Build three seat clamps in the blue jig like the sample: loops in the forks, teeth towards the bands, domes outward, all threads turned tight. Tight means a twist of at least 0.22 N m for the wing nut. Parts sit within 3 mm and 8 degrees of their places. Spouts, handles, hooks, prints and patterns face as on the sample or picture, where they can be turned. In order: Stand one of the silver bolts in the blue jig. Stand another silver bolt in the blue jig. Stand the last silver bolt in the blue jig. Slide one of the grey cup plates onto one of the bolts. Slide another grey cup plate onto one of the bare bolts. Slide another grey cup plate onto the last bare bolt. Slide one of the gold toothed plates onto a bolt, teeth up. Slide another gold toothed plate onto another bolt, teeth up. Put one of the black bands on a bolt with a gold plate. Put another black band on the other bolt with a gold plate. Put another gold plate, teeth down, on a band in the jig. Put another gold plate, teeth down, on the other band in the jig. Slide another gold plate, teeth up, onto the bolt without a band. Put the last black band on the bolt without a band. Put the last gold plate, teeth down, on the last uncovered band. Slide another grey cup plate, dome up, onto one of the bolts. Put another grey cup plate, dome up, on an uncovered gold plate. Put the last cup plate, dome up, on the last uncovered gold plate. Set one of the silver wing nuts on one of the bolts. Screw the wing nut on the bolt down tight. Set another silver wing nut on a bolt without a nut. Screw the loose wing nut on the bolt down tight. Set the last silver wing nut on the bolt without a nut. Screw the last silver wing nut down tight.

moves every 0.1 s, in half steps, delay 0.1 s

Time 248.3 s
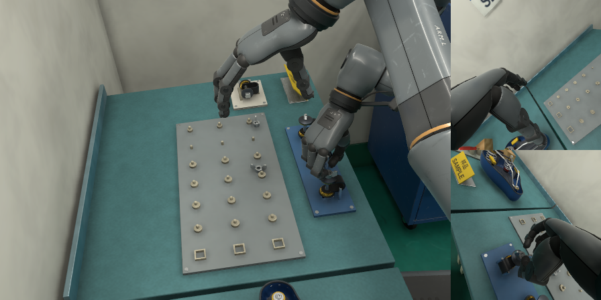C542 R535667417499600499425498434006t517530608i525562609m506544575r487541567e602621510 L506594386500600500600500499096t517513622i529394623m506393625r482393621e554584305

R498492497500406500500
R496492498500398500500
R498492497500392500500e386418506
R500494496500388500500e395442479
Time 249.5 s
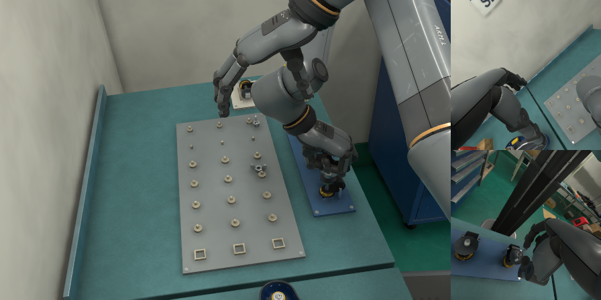C542 R536665415499600498600501499006t517530608i525562609m506544575r487541567e548597487 L505594386500600500600500499096t517513622i529394623m506393625r482393621e554584305

R503518501500450500500e471470461
R499518498502542499500
R496514500502600499500e534522559
R496506505500618500500
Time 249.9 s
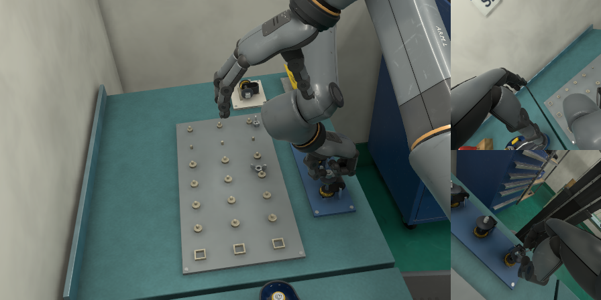C542 R536669415499600499599501511006t517530608i525562609m506544575r487541567e548596488 L505594385500600500600500499096t517513622i529394623m506393625r482393621e555584305

R496502505500620500500
R497500502499620498500
R498500501499620498500
R497500502498620501500
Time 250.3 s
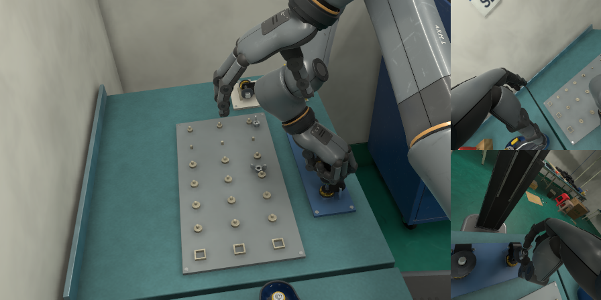C542 R535669416499600500572501431006t517530608i525563609m506544575r487541567e561598506 L505594386500600500600500498096t517513622i529394623m506393625r482393621e555584305

R498500504498618501500
R500500504497612499500i500499501
R501500502497608499500
R503498501498606501500
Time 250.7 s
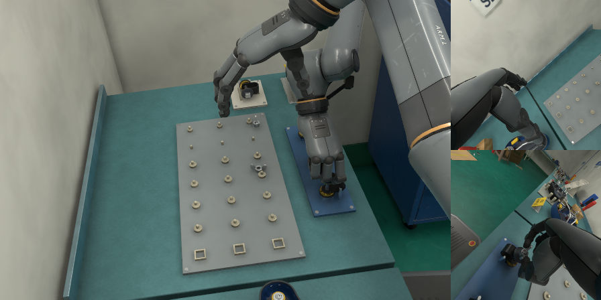C542 R535669417499600500497500400006t517530608i525562609m506544575r487541567e579603517 L506594386500600500600500498096t517513622i529394623m506393625r482393621e555584305

R503498501498606501500e623592485
R501500502498612501500t501501499
R502500503498618501500i500500499
R502500503501622502500
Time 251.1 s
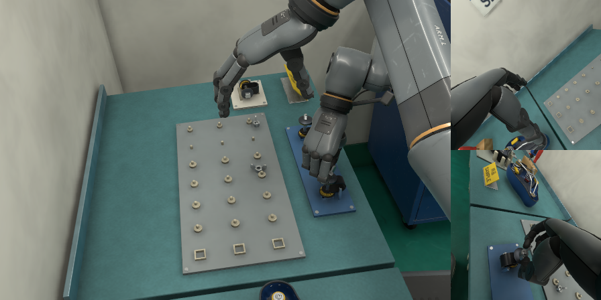C542 R535669417500600499427499432006t517530608i525562610m506544575r487541567e604623508 L505594386500600500600500499096t517513622i529394623m506393625r482393621e554584305

R502500503501622502500e588582377
R503500501501622502500t502501500
R503498501501592502500
R500492500503506501500e500502493
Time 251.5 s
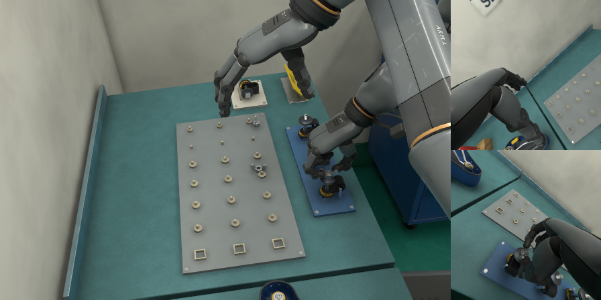C542 R536670417499600498401499511006t517530607i525562609m506544575r487541567e618636483 L506594386500600500600500499096t517513622i529394623m506393625r482393621e554584305

R497490502503424501500e466466590
R495490503501388502500t500501500e442440626
R497488502498382501500t499500500e422424624
R498488497500380500500
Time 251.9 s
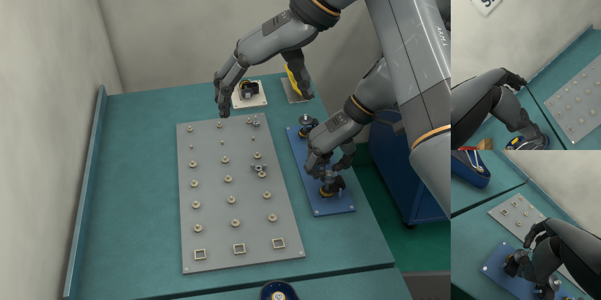C542 R536668417499600500408499460005t518531607i525562609m506544575r487541567e607626505 L506594386500600500600500498096t517513622i529394623m506393625r482393621e554584305

R499488494500382500500
R497486495499386498500
R498488497499390498500
R499492498497392499500e388416499
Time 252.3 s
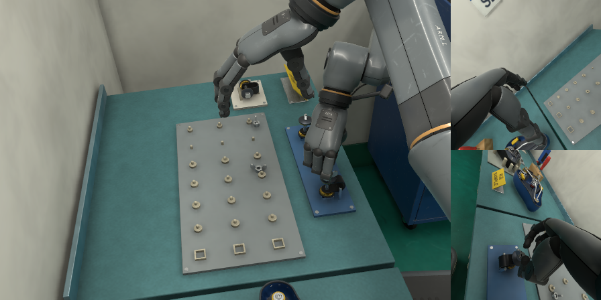C542 R535666416498600501461500408005t518531607i525562609m506544575r487541567e588610517 L505594386500600500600500499096t517513622i529394623m506393625r482393621e554584305

R499496498497394499500e405446472
R502496496499388498500
R503496493499384498500
R503496493499380498500
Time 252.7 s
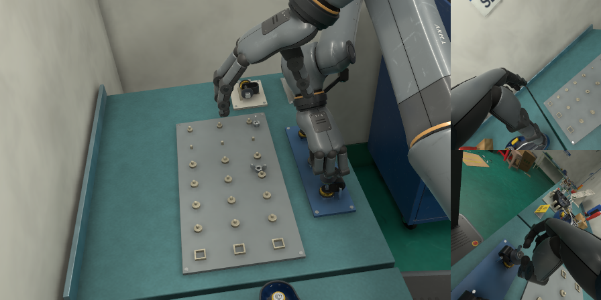C542 R535666416498600500548501412005t518531607i525562609m506544575r487541567e563596509 L506594386500600500600500499096t517513622i529394623m506393625r482393621e555584305

R504496495502380499500
R505498497502380499500
R505498497502380499500e438482409
R506504499500380500500
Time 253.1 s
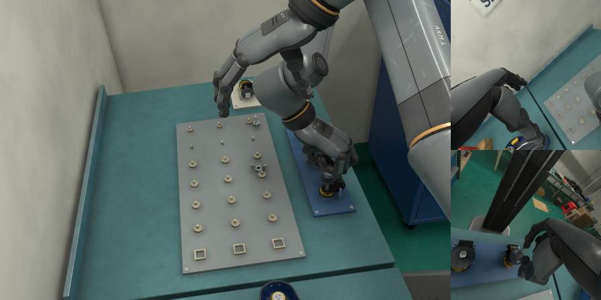C542 R536665415498600499595501469005t518531607i525562609m506544575r487541567e552596496 L505594386500600500600500499096t517513622i529394623m506393625r482393621e555584305

R506512501501386502500e461484423
R503518501502454499500
R499518498502542499500
R498514501500592500500
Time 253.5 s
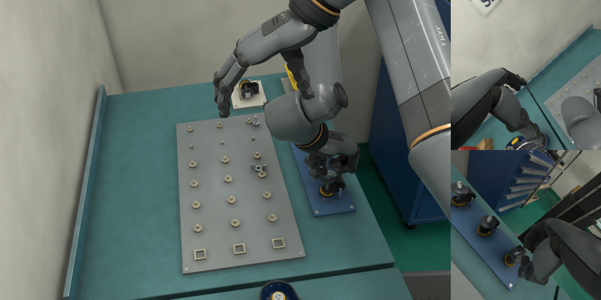C542 R537668415499600499596501530005t518531607i525562609m506544575r487541567e546594484 L506594385500600500600500499096t517513622i529394623m506393625r482393621e554584305

R498506504500604500500e545526571
R497500502499606498500
R497500499499608498500
R497500499500608500500
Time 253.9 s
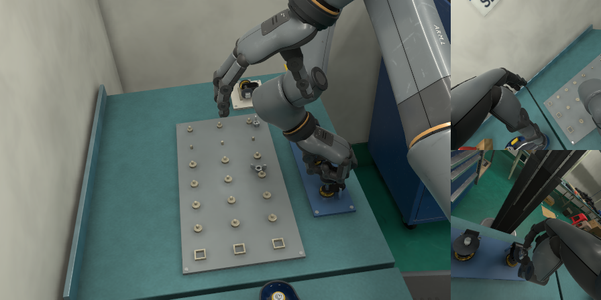C542 R536669415499600500594501465006t517531607i525562609m506544575r487541567e553598495 L505594386500600500600500498096t517513622i529394623m506393625r482393621e554584305

R497500502500606500500
R498500504497606499500
R500500504497606499500
R500500504498606501500
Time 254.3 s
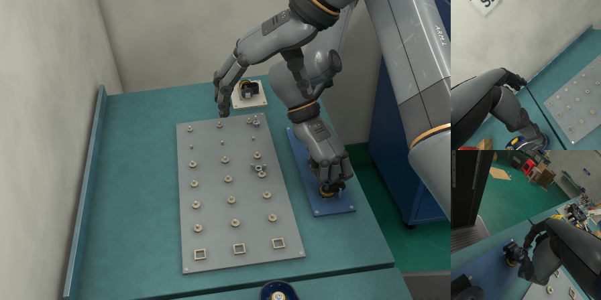C542 R535670416499600500541501409006t517530607i525562609m506544575r487541567e567599511 L505594386500600500600500498096t517513622i529394623m506393625r482393621e554584305

R501500502498606501500
R503498501498606501500i500500501e614574504
R503498501498606501500
R503500501499606503500
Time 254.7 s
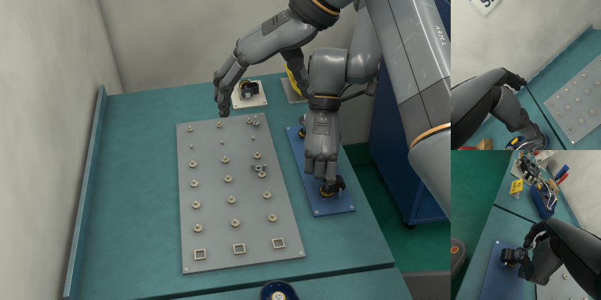C542 R535669417500600499457499410006t517530607i525562609m506544575r487541567e593613515 L505594386500600500600500499096t517513622i529394623m506393625r482393621e554584305

R503500501501606502500
R501500502501588502500
R501500502501564502500
R501500502501548502500i500500499
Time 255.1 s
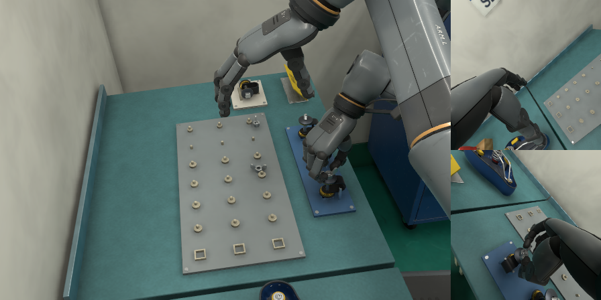C542 R536669417499600499410499457006t517530608i525562610m506544575r487541567e611628501 L506594386500600500600500499096t517513622i529394623m506393625r482393621e554584305

R501500502502544499500t502500500
R502500499502544499500
R502500499501544502500
R502500499501544502500t502501500
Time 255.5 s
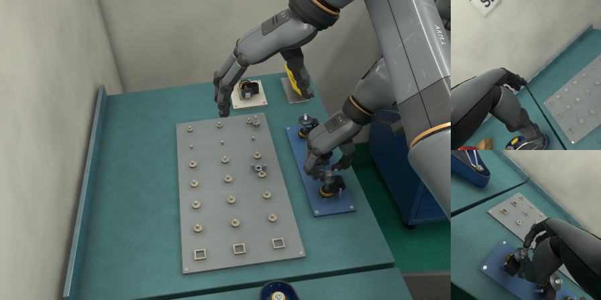C542 R536669417499600499401499489006t517530608i525563609m506544575r487541567e617634491 L505594386500600500600500499096t517513622i529394623m506393625r482393621e554584305

R502500499500542500500e511516453
R502500499500542500500i500499500
R502500499500542500500
R500500500502530499500
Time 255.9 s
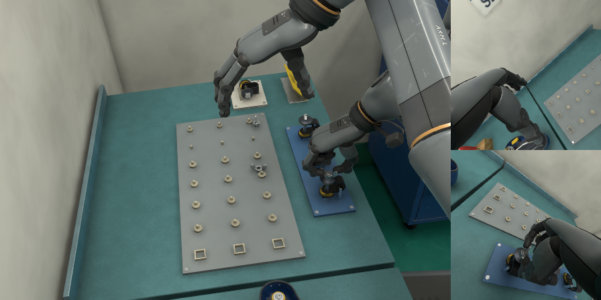C542 R536669417499600499401499516006t517530608i525563609m506544575r487541567e619636483 L505594386500600500600500499096t517513622i529394623m506393625r482393621e554584305

R500500500
hold
hold
R498498501500452500500e485484559
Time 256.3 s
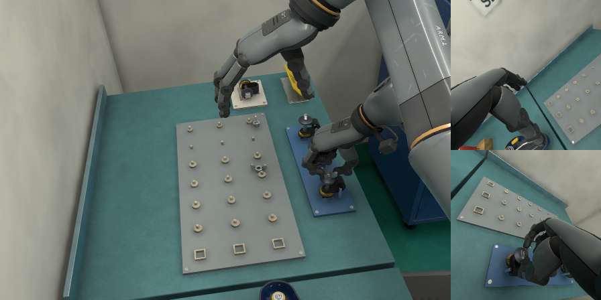C542 R536669417499600499404499529006t517530608i525562609m506544575r487541567e620637478 L505594386500600500600500499096t517513622i529394623m506393625r482393621e554584305

R497494499500404500500t503501500
R496490500500384500500t502501500e446446633
R494488499498382501500t499500500e423428626
R496486498498380501500
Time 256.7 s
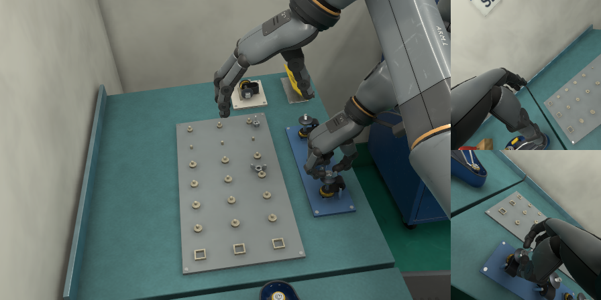C542 R536668417499600500407499464005t519531608i525562609m506544575r487541567e609627503 L506594386500600500600500499096t517513622i529394623m506393625r482393621e555584305

R498486497498380501500
R500488496499386498500
R498488497499390498500
R499492498499390498500e383414505
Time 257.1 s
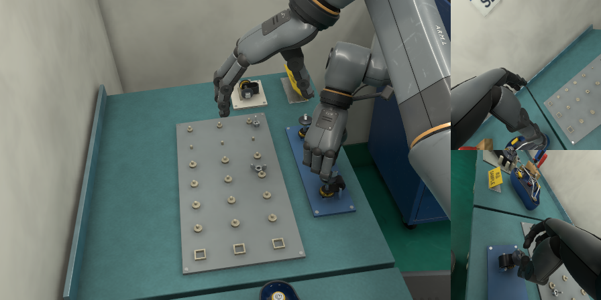C542 R535666416499600500466500406005t518531608i525562609m506544575r487541567e584606518 L505594386500600500600500499096t517513622i529394623m506393625r482393621e555584305

R499496498499388498500e398444477
R501496494499386498500
R503496493499382498500
R503496493499380498500
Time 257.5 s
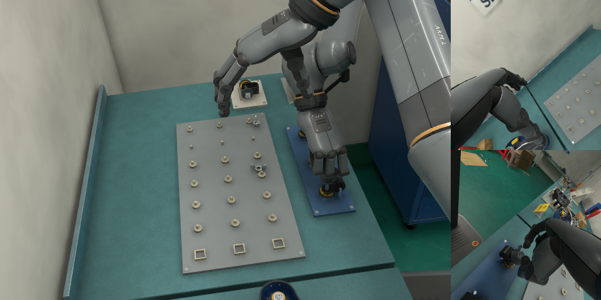C542 R535666416498600500536501407005t518531608i525562609m506544575r487541567e568598513 L505594386500600500600500499096t517513622i529394623m506393625r482393621e554584305

R504498495499380498500
R505498497500380500500
R506498499500380500500
R504504500503380501500
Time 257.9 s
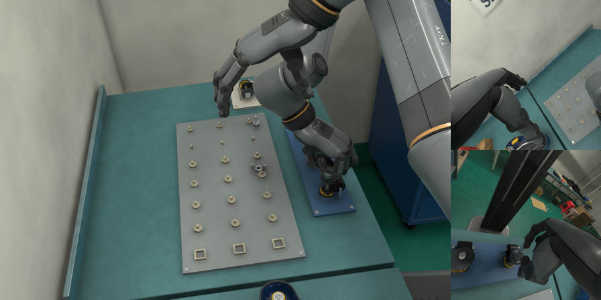C542 R536666415498600499598501478005t518531608i525562609m506544575r487541567e550597492 L505594386500600500600500499096t517513622i529394623m506393625r482393621e554584305

R504512500503382501500e459484419
R503512501503416501500
R501504502502462499500
hold
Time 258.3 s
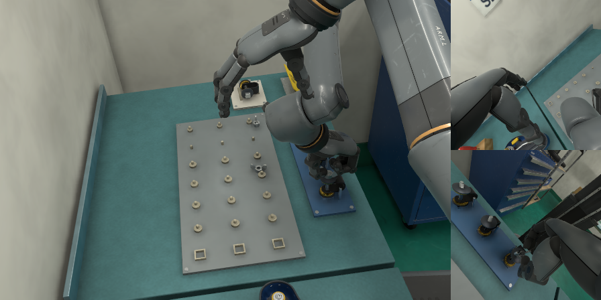C542 R537667415499600499589501546005t518531608i525562609m506544575r487541567e544595480 L505594385500600500600500499096t517513622i529394623m506393625r482393621e554584305

hold
R500510500500532500500
R498516497500564500500
R497512499500578500500
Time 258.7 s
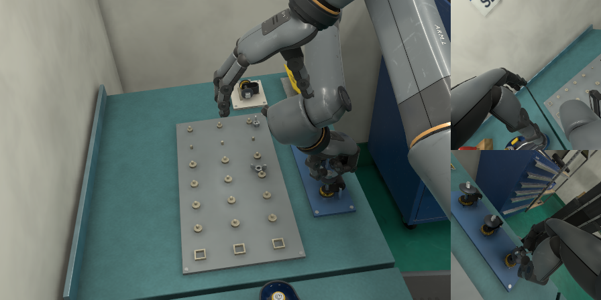C542 R537668415499600499592501539005t518531608i525562609m506544575r487541567e545595481 L505594386500600500600500499096t517513622i529394623m506393625r482393621e554584305

R498504501500576500500
R498500501500564500500i500501500
R498498501498552501500
R497500499497546499500
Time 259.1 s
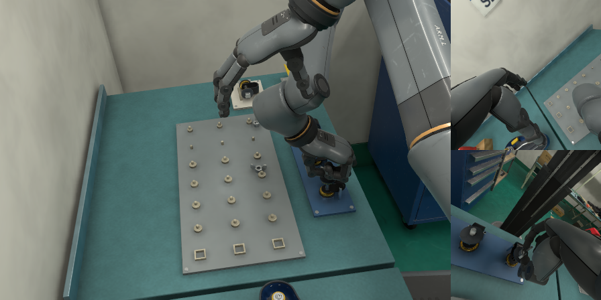C542 R536670415499600500598501482006t517530608i525562609m506544575r487541567e552599493 L505594386500600500600500498096t517513622i529394623m506393625r482393621e554584305

R499500498499544498500e518498533
R500500500500544500500i500499500
R500500500500546500500
R498500501500546500500
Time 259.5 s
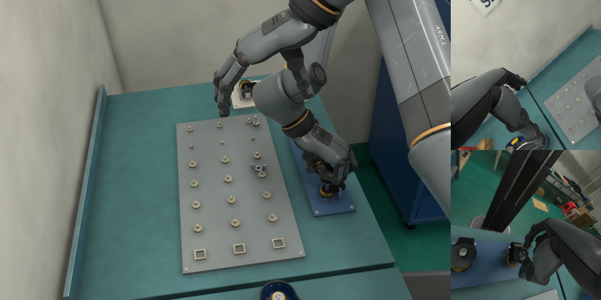C542 R536670415499600500587501451006t515530608i525563609m506544575r487541567e556599500 L505594386500600500600500498096t517513622i529394623m506393625r482393621e554584305

R498500501500546500500t503501499
R497500499498546501500
R499502498497544499500t504501499
R500500500500534500500t505501500
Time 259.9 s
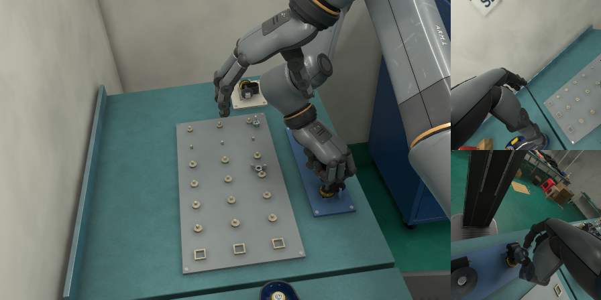C542 R536670416499600499566500425007t515530608i525562609m506544575r487541567e562600506 L506594386500600500600500499096t517513622i529394623m506393625r482393621e554584305

R498500501500522500500
R499500498500516500500t506502500
R499500498500516500500
R499500498500516500500t507502499
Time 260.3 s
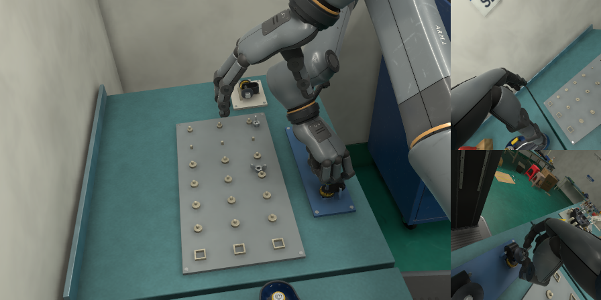C542 R535670416499600499554500416007t515529608i525562609m506544575r487541567e564600508 L506594386500600500600500499096t517513622i529394623m506393625r482393621e554584305

R499500498498518501500
R500500500498518501500t507503499
R500500500500516500500t507503499
R500500500500516500500
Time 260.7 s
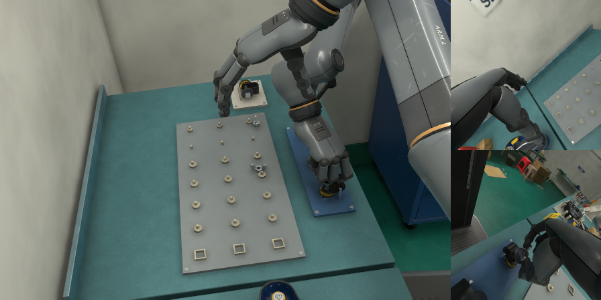C542 R535670416499600499543500410007t516530608i525562609m506544575r487541567e567600511 L505594386500600500600500499096t517513622i529394623m506393625r482393621e554584305

R499500498500518500500t508503499
R499500498500518500500
R499500498500518500500t508504499
R500500500500500500500
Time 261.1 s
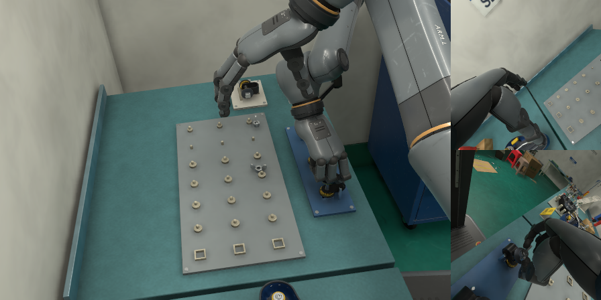C542 R535670416499600499535499406007t516529608i525562609m506544575r487541567e569600512 L506594386500600500600500499096t517513622i529394623m506393625r482393621e554584305

Rt508504499
hold
hold
Rt508504498
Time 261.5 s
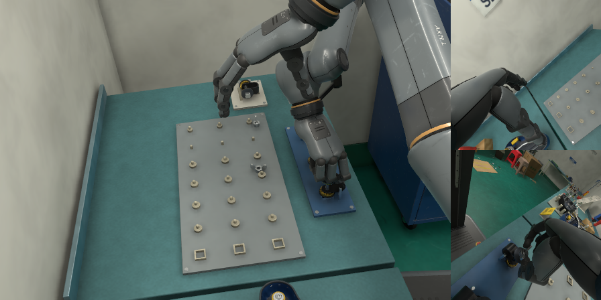C542 R535670416499600499536499407007t517530608i525563609m506544575r487541567e569600512 L505594386500600500600500499096t517513622i529394623m506393625r482393621e554584305

Rt508503498i500500499
R501500497500488500500t508498500i501505500
R502500496501464502500
R502498496501448502500t507497500i501505500
R503498498500444500500t503497500i500503500
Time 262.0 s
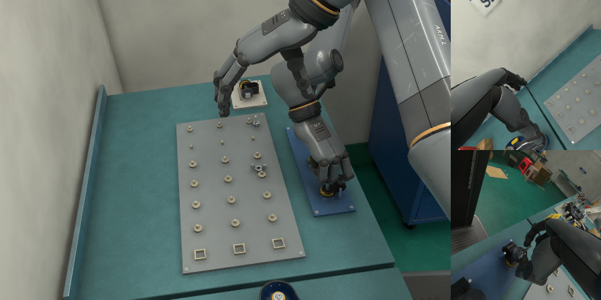C542 R535670416499600499552500414010t522529608i526567609m506544575r487541567e566600510 L505594386500600500600500499096t517513622i529394623m506393625r482393621e554584305

R499484498500458500500t501497499i500502500
R492466498t496498500i500499500
R470462497500508500500t494499500
R443474496500526500500t494500500
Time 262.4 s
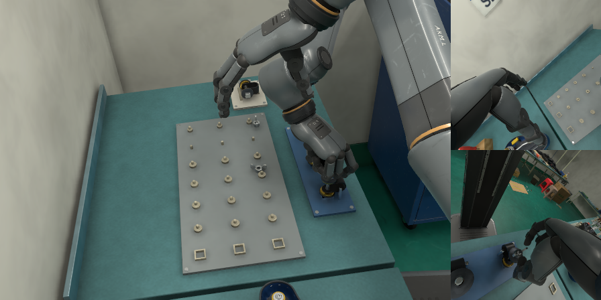C542 R533664415499600499569500427014t521525607i526568609m506544575r487541567e559598505 L505594386500600500600500499096t517513622i529394623m506393625r482393621e554584305

R430492506500540500500
R439510524500550500500
R451518538500554500500
R459518540500556500500
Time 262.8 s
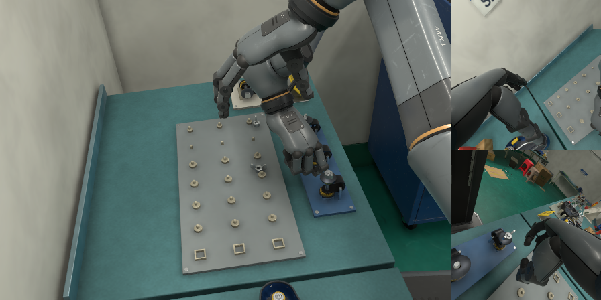C542 R521664418499600500545500411013t517526607i526567609m506544575r487541567e560598506 L505594385500600500600500499096t517513622i529394623m506393625r482393621e554584305

R462516538498556501500e530494533
R463516535498554501500
R462518533500554500500
R462516533500556500500
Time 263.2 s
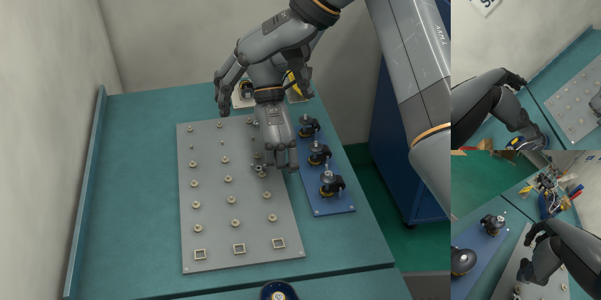C542 R511668427499600499500499400013t517526607i526567609m506544575r487541567e568597514 L505594386500600500600500498096t517513622i529394623m506393625r482393621e554584305

R461516536500556500500
R460516537500554500500
R456520539500554500500
R451522542501554502500
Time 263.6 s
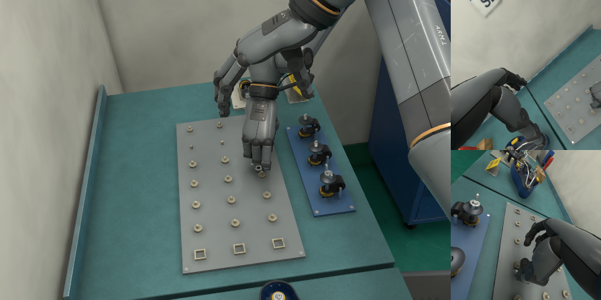C542 R504671434500600499465499406013t517526607i526567609m506544575r487541567e573598516 L506594386500600500600500499096t517513622i529394623m506393625r482393621e554584305

R454520540501548502500
R461518536500536500500
R474512523500520500500
R489506509501508502500
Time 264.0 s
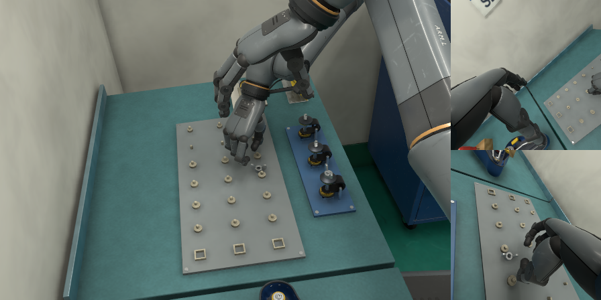C542 R494676442500600499437499422013t517526607i526567609m506544575r487541567e577603516 L505594386500600500600500499096t517513622i529394623m506393625r482393621e554584305

R498500501
hold
hold
R507504496
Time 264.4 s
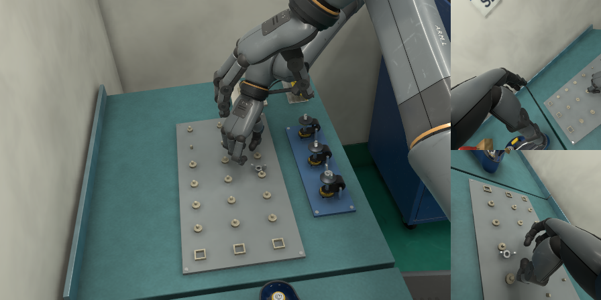C542 R494676442499600500437499423013t517526607i526567609m506544575r487541567e577603516 L505594386500600500600500499096t517513622i529394623m506393625r482393621e554584305

R518514491
R526524486500498500500
R526530486
R519530488
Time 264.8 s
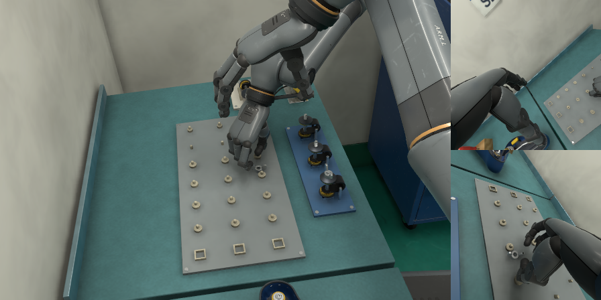C542 R498680440499600500437499422013t517526607i526567609m506544575r487541567e579606515 L505594386500600500600500499096t517513622i529394623m506393625r482393621e554584305

R508528495
R502518499
hold
hold
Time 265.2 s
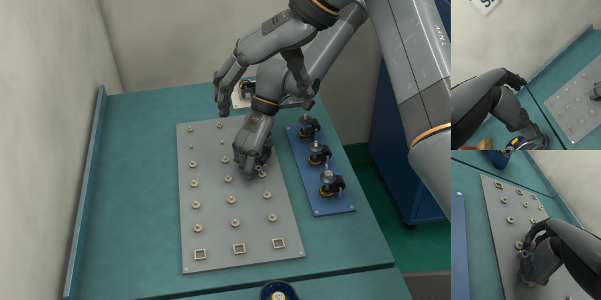C542 R500684439499600500437499422013t517526607i526567609m506544575r487541567e580608514 L505594386500600500600500499096t517513622i529394623m506393625r482393621e554584305

hold
R500500500t500504500i500495500
hold
Ri500501500
Rt500502500i500502500
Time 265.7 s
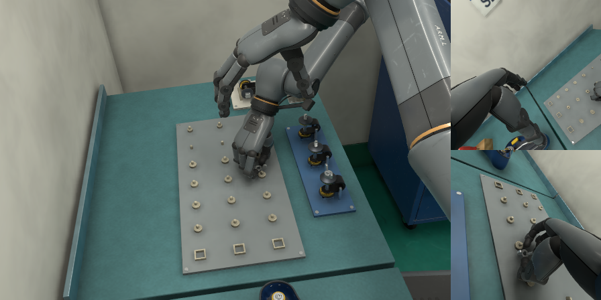C542 R499684439499600500437499422008t517529607i526564609m506544575r487541567e580608514 L505594386500600500600500499096t517513622i529394623m506393625r482393621e554584305

Rt500502500
Rt500502500
Rt500502500
Rt500502500
hold
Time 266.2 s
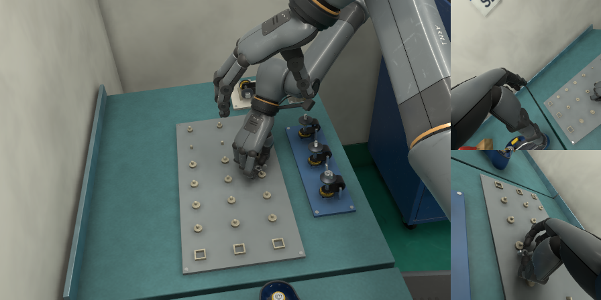C542 R500684439499600500437499422006t517532607i526566609m506544575r487541567e580608514 L505594386500600500600500499096t517513622i529394623m506393625r482393621e554584305

hold
Rt500501500
hold
Rt500501500
Rt500502500
hold
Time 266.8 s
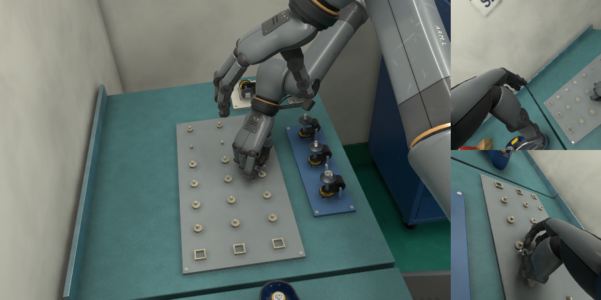C542 R500684439499600500437499422005t518534607i526566609m506544575r487541567e580608514 L505594386500600500600500499096t517513622i529394623m506393625r482393621e554584305

hold
Rt500501500
Rt500501500
Rt500502500
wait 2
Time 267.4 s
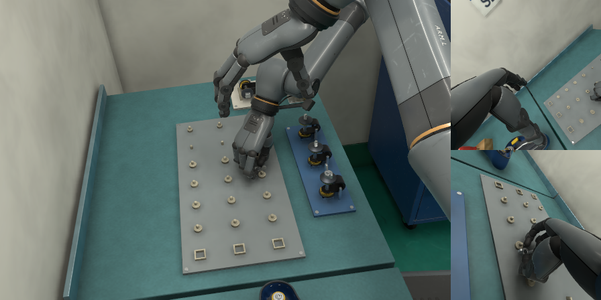C542 R500684439499600500437499422003t518536608i526566609m506544575r487541567e580608514 L505594386500600500600500499096t517513622i529394623m506393625r482393621e554584305

Rt500501500
Rt500502500
hold
Rt500497500i500499500
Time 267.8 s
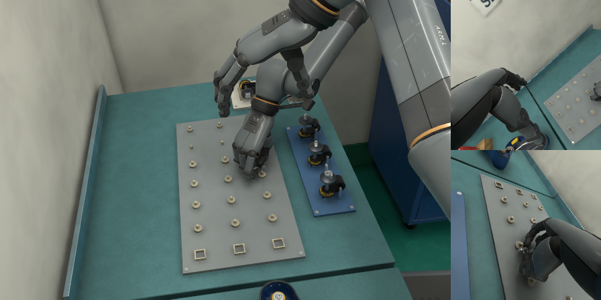C542 R500684439499600500437499422001t518537608i526566609m506544575r487541567e580608514 L505594386500600500600500499096t517513622i529394623m506393625r482393621e554584305

Rt500499499i500497499m500500499r500500499
Rt500501498i499496498m500500497r500500497
hold
Rm500500497r500500497
